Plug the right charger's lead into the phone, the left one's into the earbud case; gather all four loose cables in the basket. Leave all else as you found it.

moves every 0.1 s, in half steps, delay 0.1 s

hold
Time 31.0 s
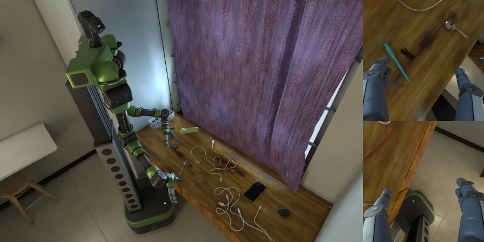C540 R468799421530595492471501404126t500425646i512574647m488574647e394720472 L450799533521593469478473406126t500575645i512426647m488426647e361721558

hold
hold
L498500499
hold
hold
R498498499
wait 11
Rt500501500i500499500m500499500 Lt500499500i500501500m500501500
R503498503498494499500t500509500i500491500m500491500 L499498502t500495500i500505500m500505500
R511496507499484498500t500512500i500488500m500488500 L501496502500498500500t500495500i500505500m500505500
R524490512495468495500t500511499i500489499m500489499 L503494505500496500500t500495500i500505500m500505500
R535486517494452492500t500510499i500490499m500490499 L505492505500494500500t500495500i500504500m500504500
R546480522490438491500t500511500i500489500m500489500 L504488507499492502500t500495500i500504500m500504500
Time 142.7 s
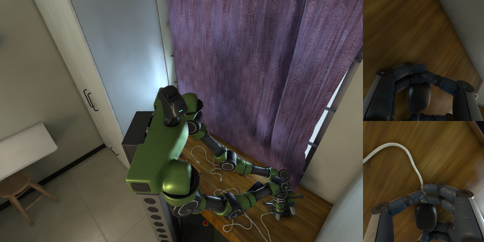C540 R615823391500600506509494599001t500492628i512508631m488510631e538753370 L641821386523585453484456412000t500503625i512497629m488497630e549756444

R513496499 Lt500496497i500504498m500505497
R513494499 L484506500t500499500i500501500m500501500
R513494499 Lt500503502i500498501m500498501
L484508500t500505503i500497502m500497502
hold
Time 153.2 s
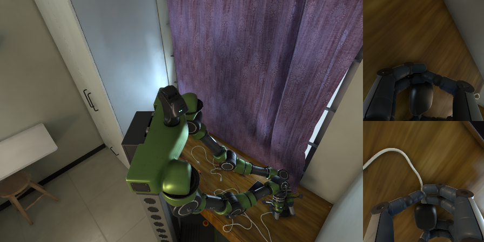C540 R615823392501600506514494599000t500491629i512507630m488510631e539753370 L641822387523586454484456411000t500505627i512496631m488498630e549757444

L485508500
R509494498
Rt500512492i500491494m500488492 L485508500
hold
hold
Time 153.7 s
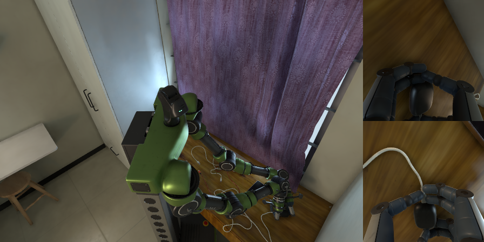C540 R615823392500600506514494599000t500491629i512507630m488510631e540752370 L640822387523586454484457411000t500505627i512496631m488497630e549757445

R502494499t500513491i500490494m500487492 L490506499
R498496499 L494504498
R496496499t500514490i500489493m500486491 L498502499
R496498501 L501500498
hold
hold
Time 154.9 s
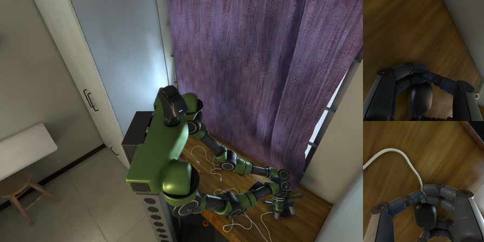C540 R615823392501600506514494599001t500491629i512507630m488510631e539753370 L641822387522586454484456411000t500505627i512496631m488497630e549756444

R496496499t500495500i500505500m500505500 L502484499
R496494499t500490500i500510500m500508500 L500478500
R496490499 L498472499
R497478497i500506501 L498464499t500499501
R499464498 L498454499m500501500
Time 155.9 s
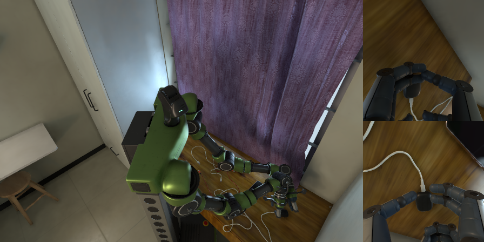C540 R615812392501600506514494599023t500479629i512519631m488519631e538754370 L641809387523586454484456411000t500504628i512496631m488496631e547758445

R498496499
hold
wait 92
R498496499 L498496499
R498488499e504486501 L498488499e504486499
R498472499e504470501 L498472499e504470499
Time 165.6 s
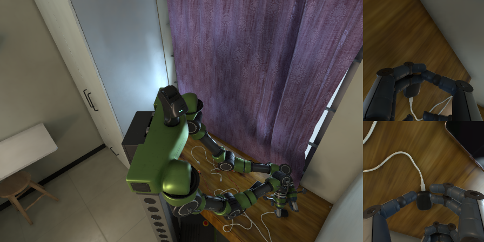C540 R615811392501600506514494599023t500479629i512519631m488519631e538754370 L641808387523586454484456412000t500504628i512496631m488496631e547758445

R498454499e504454501 L498452499e504454499
R498438499e504446501 L496436499e504446499
R496432499e504442501 L496432499e502444499
R496436499e504442501 L496436499e504442499
R496442499e504442501 L498442499e504440499
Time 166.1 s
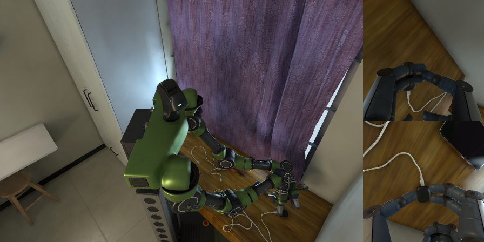C540 R615802392501600506514494599023t500479629i512519631m488519631e538746370 L641799387523586454484456412000t500504628i512496631m488496631e547751445

R498444499e504440501 L498444499e506440500
R499446498e504440501 L498446499e506440500
R499456498e504442501 L498456499e507442498
hold
hold
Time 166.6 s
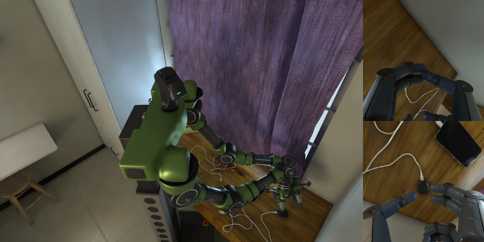C540 R615791392501600506514494599023t500479629i512519631m488519631e538734370 L641788387523586454484456412000t500504628i512496631m488496631e547739445

R498496499
hold
hold
hold
L496496499
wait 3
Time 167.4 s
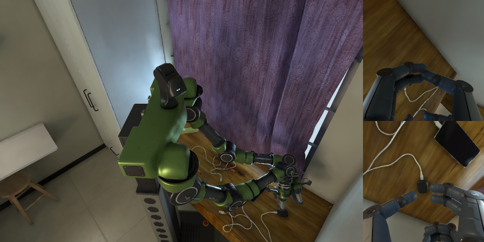C540 R615790392501600506514494599023t500479629i512519631m488519631e538732370 L641786387523586454484456412000t500504628i512496631m488496631e547737445

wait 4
R490502499502502494500t500496500i500504500m500504500 Lt500502502i500499501m500498501
R480508499506506485500 Lt500515509i500487508m500486508
R463518500511512468500i500503500 Lt500531514i500475511m500473513
R446524500517518453500t500499500 L496498499t500535512i500468510m500466511
R428532500524526442500 L486498505503506495500t500525507i500473507m500474507
R417536501531532438500 L472498513507512487500m500485502
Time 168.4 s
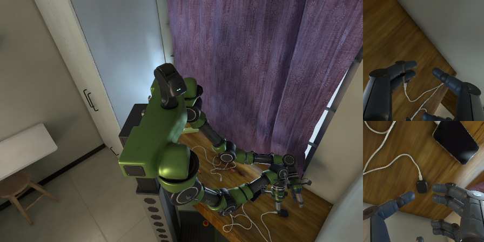C540 R611792392516598510518487597030t500476629i512523631m488523631e527740366 L641787387523586453484456412041t500531641i512474642m488472643e547737445

R409534501535540447500 L447498529513526474500t500505501
R406530502538546465500 L424500546520538464500
R404526502542556488500 L401502561527550451500
R402522503545564510500 L389502568535558445500i500499500
R400520504545570526500 L387502569540562442500
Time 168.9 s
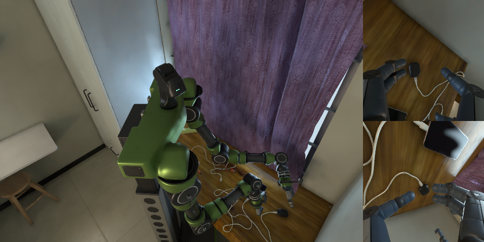C540 R593799393551584521536457583030t500476629i512523631m488523631e497751352 L631787394530585457460471413069t500544644i512458645m488458645e535743448

R400518504544572536500 L391502566544564443500
R400520504541574540500 L399502562547566446500
R402522503537576541500 L409502557551566447500
R406526504529576541500 L419500549555566450500
R408530505524578543500 L429500543556564451500
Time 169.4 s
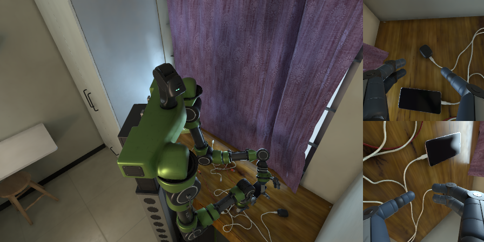C540 R573803394544587522579451537030t500476629i512523631m488523631e487752346 L609787407547581465423519439070t500544644i512457645m488457645e512751452

R412534506518580542500 L441500536557564455500
R414534504514580541500 L451502530559562458500
R420532504509574536500 L460500527562562461500
R429528502506566531500 L464500526564562463500
R446522502502550523500 L467498524565562465500
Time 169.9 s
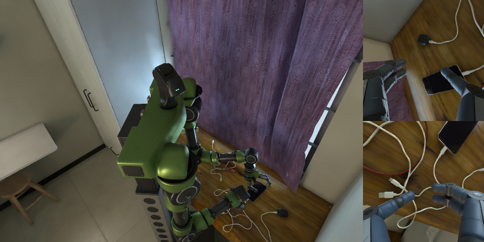C540 R555810395529595513595474481030t500476629i512523631m488523631e480752342 L598787415559576472420560493070t500544644i512457645m488457645e497752455

R462514502502536515500 L469498525566562470500
R479508503502520509500 L468500527567562474500
L465500530568562477500
L457498536567562481500
L447498544569562483500
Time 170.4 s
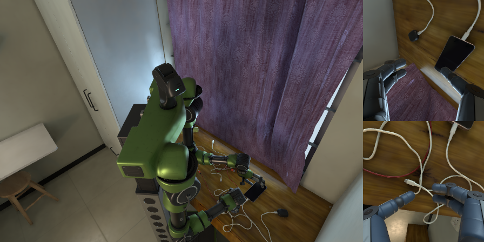C540 R547813395520598508589485457030t500476629i512523631m488523631e477752340 L592787421565573479446564555070t500544644i512457645m488457645e488752459

L436498553568564487500
R498498499 L426500561567564491500
L414498568566566495500
L404498574565566496500
L393498583562568500500
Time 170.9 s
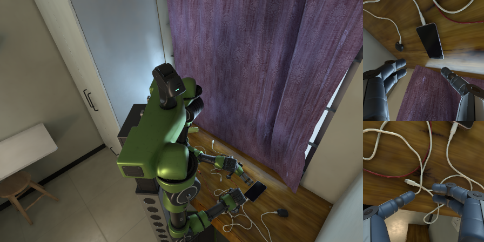C540 R547813395520598508589485457030t500476629i512523631m488523631e477752340 L579787432563576485487530594070t500544644i512457645m488457645e473748469

L388498588560568501500
L388498586555562504500
L399498577547556504500
L423500558536542503500
L448500540524530502500
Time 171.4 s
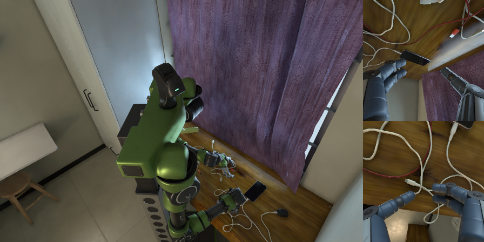C540 R547813395520598508589485457030t500476629i512523631m488523631e477752340 L557787449556582490532490594070t500544644i512457645m488457645e450733488

L472500521
hold
L495500503502502501500
hold
hold
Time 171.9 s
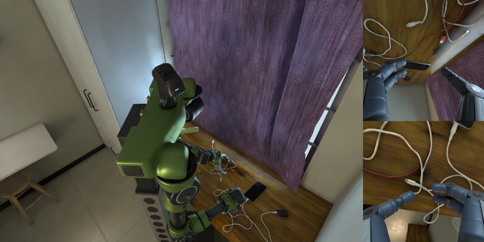C540 R547813395520598508589485457030t500476629i512523631m488523631e477752340 L550787455553584491545481587070t500544644i512457645m488457645e443726492

hold
hold
hold
R501502498 L502500499
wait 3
R500508500497492503500t500496500i500504500m500504499
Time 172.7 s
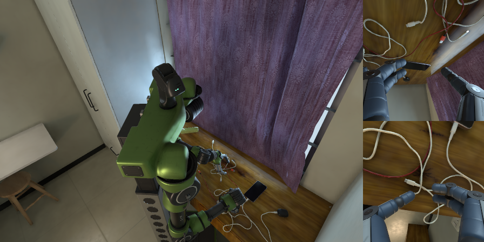C540 R547814395520598508589485457030t500476629i512523631m488523631e477752340 L550788455553584491545481587070t500544644i512457645m488457645e443726492

R502520501496484507500
R502536501493474513500m500503500
R502548501492468516500
R504546501489472518500
R502540501490482516500
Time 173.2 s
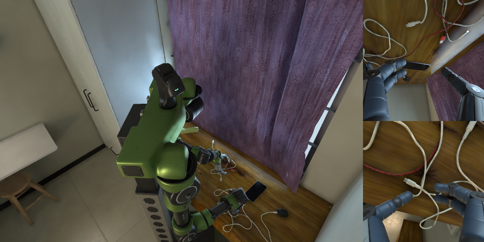C540 R547820395512599507595490471038t500472629i512527631m488527631e482752343 L550788455553584491544481587070t500544644i512457645m488457645e443726492

R500528500493492513500
R498518499
R498510499497500503500
hold
R501504498
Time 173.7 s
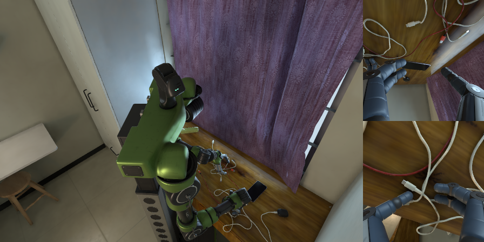C540 R547824395505600503597496476037t500472629i512527631m488527631e488752347 L550788455553584491545481587070t500544644i512457645m488457645e443726492

hold
R501504498500500500500t500499502
hold
hold
Rt500504501i500495500m500495500
R501502498
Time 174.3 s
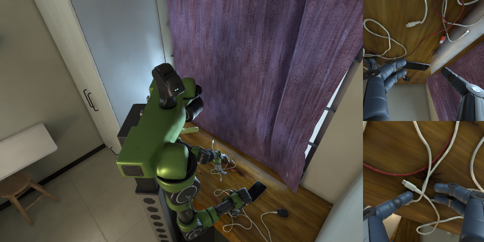C540 R547824395504600502597497477037t500473629i512527631m488527631e489752347 L550788455553584491545481587070t500544644i512457645m488457645e443726492

Rt500504501i500495500m500495500
Rt500504501i500495500m500495500
Rt500505500i500495500m500495500
Rt500505500i500495500m500495500
Rt500505500i500495500m500495500
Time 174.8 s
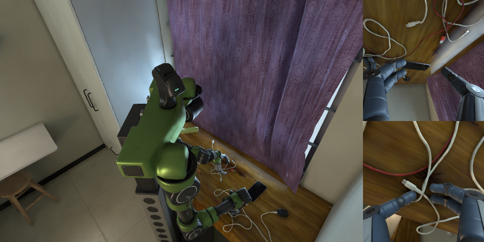C540 R547824395504600502597496477022t500479629i512519631m488519631e489752347 L550788455553584491545481587070t500544644i512457645m488457645e443726492

Rt500504501i500495500m500495500
Rt500504501i500495500m500495500
Rt500504501i500495500m500495500
Rt500505501i500495500m500495500
Rt500505500i500495500m500495500
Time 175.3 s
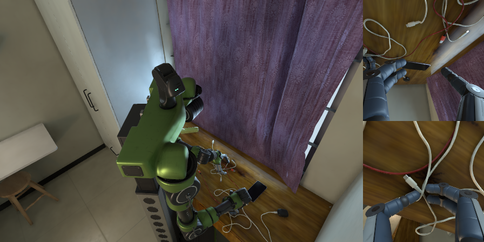C540 R547824395504600502597496477009t500486629i512512631m488512631e489752347 L550788455553584491545481587070t500544644i512457645m488457645e443726492

Rt500499500i500495500m500494500
Ri500495499m500494499
Ri500494499m500494499
R498502499m500494499
Ri500495500m500494500
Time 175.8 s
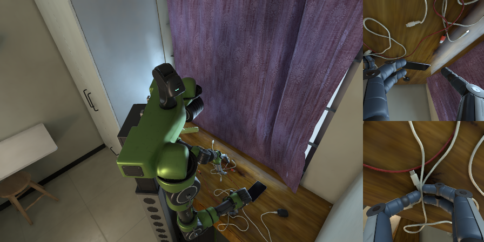C540 R548824395505600502597496476002t500486629i512505631m488505631e489752347 L550788455553584491545481587070t500544644i512457645m488457645e443726492

Rt500502500i500498499m500498499
R496504499t500504499i500497498m500498498
hold
R499502498
Rt500503499m500497498
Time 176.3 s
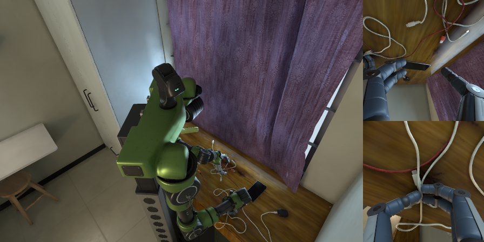C540 R547824395505600502597496476000t500487629i512504630m488504631e489752347 L550788455553584491545481587070t500544644i512457645m488457645e443726492

hold
hold
hold
hold
hold
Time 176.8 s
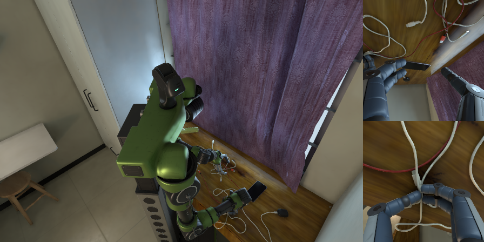C540 R547824395505600502597496476000t500488629i512504630m488504631e489752347 L550788455553584491545481587070t500544644i512457645m488457645e443726492

hold
hold
hold
hold
hold
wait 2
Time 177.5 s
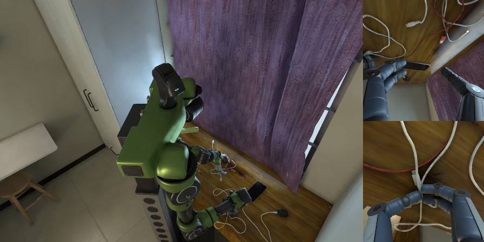C540 R547824395505600502597496476000t500488629i512504630m488504631e489752347 L550788455553584491545481587070t500544644i512457645m488457645e443726492

R498498499501500498500
R498494499503500497500
R499482498506504491500
R499470498512510487500
R497450497520518480500
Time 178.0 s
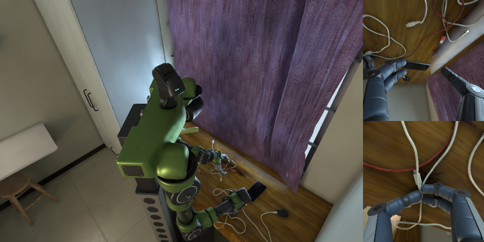C540 R547824395506600504597495476000t500488629i512504630m488503631e487752347 L550788455553584491545481587070t500544644i512457645m488457645e443726492

R497434497527524476500t500503498i500497498
R495420495531528475500t500504498i500496498m500496498
R495412495534530474500
R495414497533526476500t500505497m500495497
R497422497530522479500i500495498
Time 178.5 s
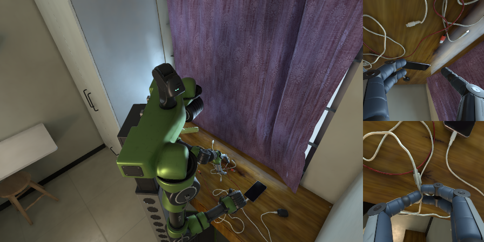C540 R547810395524595519590486459000t500488628i512503630m488503631e473751339 L550788455553584491545481587070t500544644i512457645m488457645e443726492

R499440498523516483500t500506497i500495497m500495497
R499458498516512488500
R500476500t500507496i500494496m500494496
hold
Rt500508496m500493496
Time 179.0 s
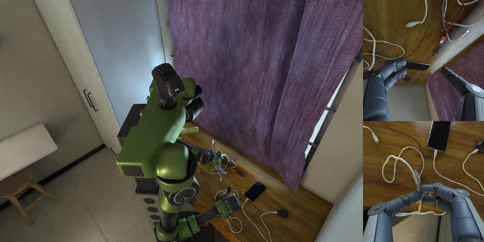C540 R547798395537588529583483446000t500488628i512503630m488503630e462749335 L550788455553584491545481587070t500544644i512457645m488457645e443726492

Rt500508495i500493496
Rt500509495
Rm500492495
Rt500509494i500492495
Rt500510494
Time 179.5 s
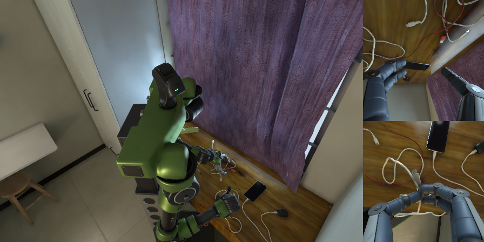C540 R547798395538588530582483446000t500489628i512503630m488502630e462749335 L550788455553584491545481587070t500544644i512457645m488457645e443726492

Ri500491495m500491495
Rt500511493i500491494m500491494
Ri500490494
hold
Rm500491494
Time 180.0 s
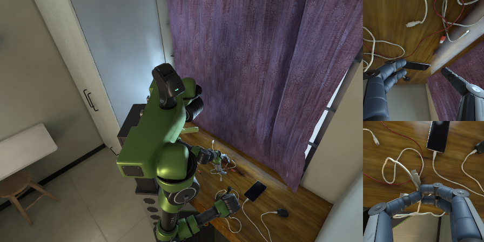C540 R547798395538588530582483446000t500489628i512503630m488502630e462749335 L550788455553584491545481587070t500544644i512457645m488457645e443726492

R501492498503504503500t500511493
R501482498506510508500
R501458498513520520500
R502432501520532532500
R506404502528544545500
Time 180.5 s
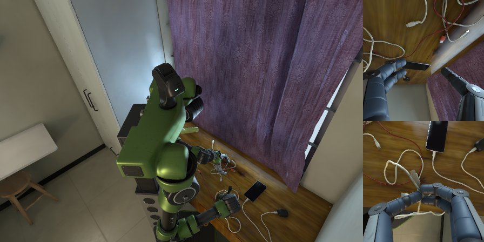C540 R547795395535588530580488442000t500489628i512502630m488502630e462749336 L550788455553584491545481587070t500544644i512457645m488457645e443726492

R506386500529554555500
R506372500532554560500
R506364500535550563500
R508362500537542564500
R510358501539532562500
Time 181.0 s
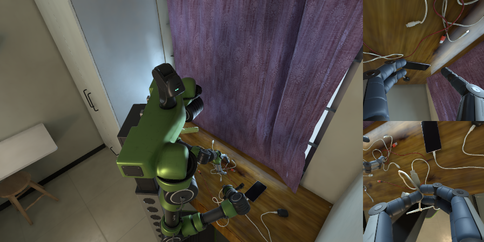C540 R548772396514590541552528419000t500490628i512502631m488502630e468750342 L550788455553584491545481587070t500544644i512457645m488457645e443726492

R510356503542522559500
R512356503541516554500
R511356505538506545500m500491494
R511356505528498534500
R512354509517490521500
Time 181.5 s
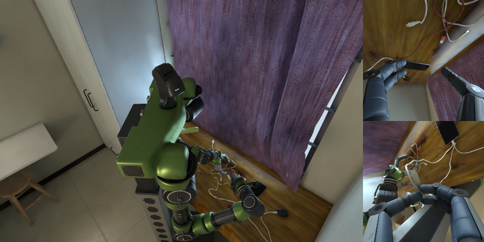C540 R550743397489576564519565426000t500490628i512502631m488502630e483752345 L550788455553584491545481587070t500544644i512457645m488457645e443726492

R513352512509482506500
R513352514505476497500
R513354514503474490500t500509495i500492495m500492496
R513354514504474485500t500510494i500491494m500491495
R513354514508476479500t500511493
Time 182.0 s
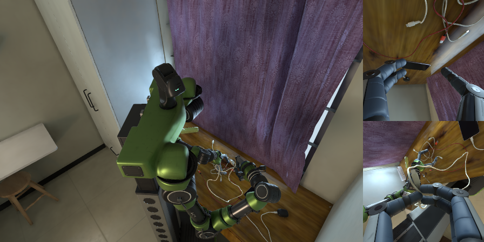C540 R552712399476570567523571434000t500490628i512502631m488501630e511748347 L550788455553584491544481587070t500544644i512457645m488457645e443726492

R512354516512478476500t500508496i500493496m500494497
R512354516515480473500t500506497i500494496m500495497
R512362516516482471500t500508495i500493495m500494496
R511376513515484473500t500509494i500492494m500492495
R508402510512488478500t500505497i500495496m500495497
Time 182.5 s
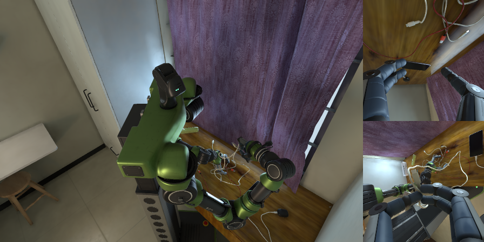C540 R556682402478569568545570444000t500490628i512502631m488501630e540734351 L550788455553584491545481587070t500544644i512457645m488457645e443726492

R504428507508492484500t500505498i500495497m500496498
R501456504
R499478502503498495500
hold
hold
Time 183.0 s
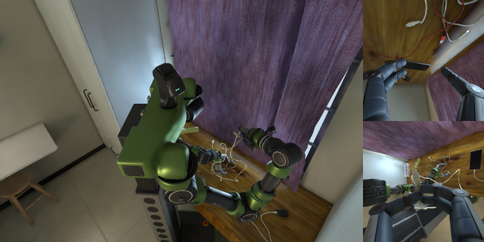C540 R557668404481568571556567451000t500490628i512503631m488502630e552724353 L550788455553584491545481587070t500544644i512457645m488457645e443726492

hold
hold
hold
hold
R494498498
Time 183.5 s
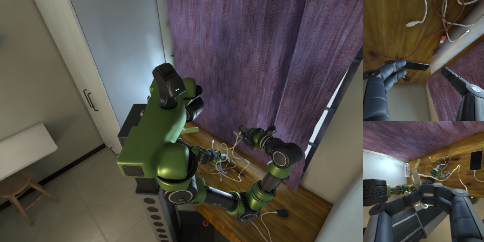C540 R558668404481568571556567451000t500490628i512503631m488502630e552724353 L550788455553584491545481587070t500544644i512457645m488457645e443726492

hold
hold
hold
hold
hold
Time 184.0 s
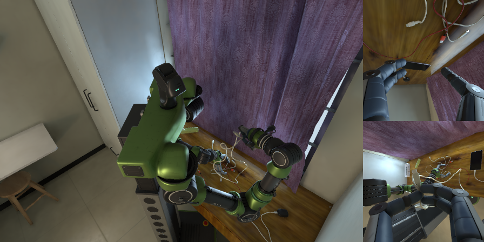C540 R557668404481567571556567451000t500490628i512503631m488502630e552724353 L550788455553584491545481587070t500544644i512457645m488457645e443726492

hold
hold
hold
hold
hold
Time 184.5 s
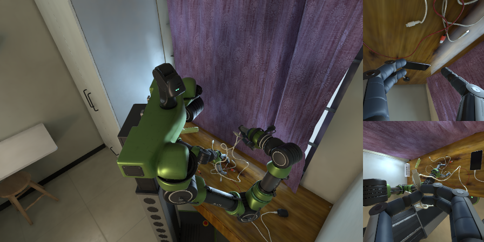C540 R557668404481567571556567451000t500490628i512503631m488502630e552724353 L550788455553584491545481587070t500544644i512457645m488457645e443726492

hold
hold
hold
hold
B499503504
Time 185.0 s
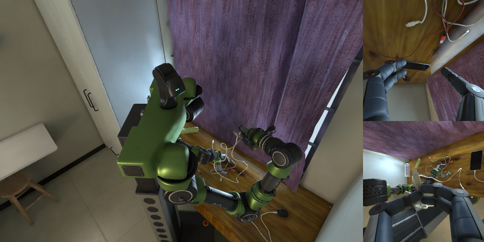C540 R557668404481567571556567451000t500490628i512503631m488502630e552724353 L550788455553584491545481587070t500544644i512457645m488457645e443726492

B497509512
B494517522
B491523530
B488529539
B486535547
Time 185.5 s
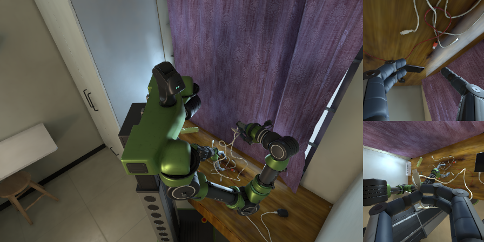C540 R556668415477567570559567455000t500490628i512503631m488502630e553724364 L546788465554584495539481590070t500544644i512457645m488457645e436726497

B483541554
R498500501 B481545560
B479549566
B477552571
B475556576
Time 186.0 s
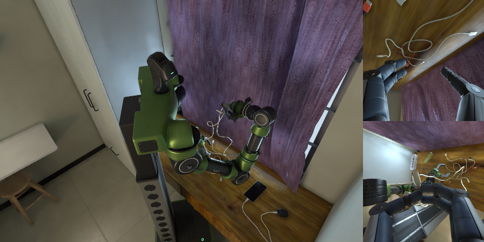C540 R543668455463567564567567468000t500490628i512503631m488502630e551724405 L523788502553584506520481596070t500544644i512457645m488457645e409726510

B474558579
B474560582
B473561583
B473561583
B473560582
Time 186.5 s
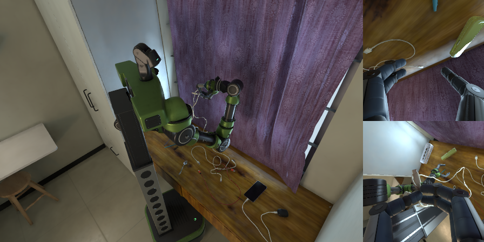C540 R511668506446568550573567489000t500490628i512503631m488502630e533724460 L478788545550584521491481598070t500544644i512457645m488457645e367726519

B473559581
B474558579
B476555575
B478552570
B479548565
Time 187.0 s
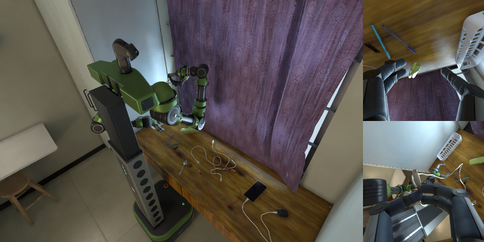C540 R465668545434568532573567511000t500490628i512503631m488502631e501724507 L422788572541584535462481591070t500544644i512457645m488457645e324726515

B482543559
B484538552
B487533544
B489528537
B492521528
